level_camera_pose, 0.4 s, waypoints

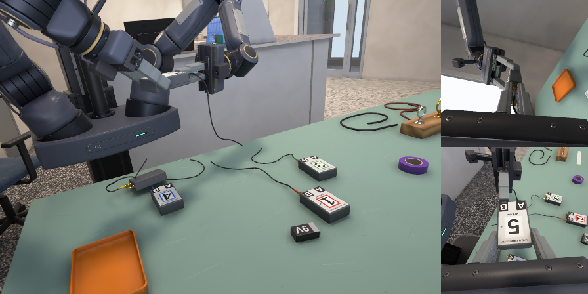R -140 84 540, 50 66 56, 75 0 -66, 54. L -94 90 617, -66 0 -75, -10 99 8, 8. Camera 362, -4 40 92, 100 9 0
R465521385550566556575500434054 L476522404434500425490599508008

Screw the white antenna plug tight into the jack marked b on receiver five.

R465521385550566556575500434045 L476522404434500425490599508022
